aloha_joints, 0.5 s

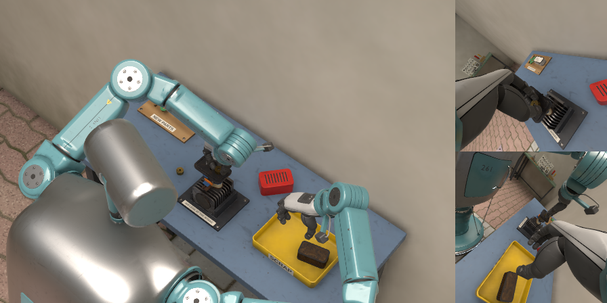R joints 118 66 -91 110 127 -74 -47, 439 -227 182, 0 0 -100, -1 100 0, 53, tips 15 13 125, 21 81 125, 4 80 126. L joints 135 -2 -110 92 109 -105 157, 460 33 167, 1 -1 -100, -28 -96 1, 11, tips 16 -31 124, 21 -57 125, 3 -58 126. Torso joints 209. Base. Camera -411 -739 1680, 48 41 -78, 66 -75 1
[2.353, -0.039, -1.915, 1.608, 1.897, -1.828, 2.741, 0.12, 0.016, -0.031, 0.124, 0.021, -0.057, 0.125, 0.003, -0.058, 0.126, 2.060, 1.157, -1.595, 1.925, 2.218, -1.284, -0.823, 0.55, 0.015, 0.013, 0.125, 0.021, 0.081, 0.125, 0.004, 0.080, 0.126, 0.209, 0.000, 0.000, 0.000]

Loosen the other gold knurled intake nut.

[2.270, -0.079, -1.896, 1.414, 2.022, -1.969, 2.997, 0.16, 0.016, -0.029, 0.124, 0.021, -0.059, 0.125, 0.004, -0.060, 0.126, 2.058, 1.158, -1.595, 1.925, 2.218, -1.283, -0.824, 0.55, 0.015, 0.012, 0.125, 0.021, 0.081, 0.125, 0.004, 0.081, 0.126, 0.209, 0.000, 0.000, 0.000]
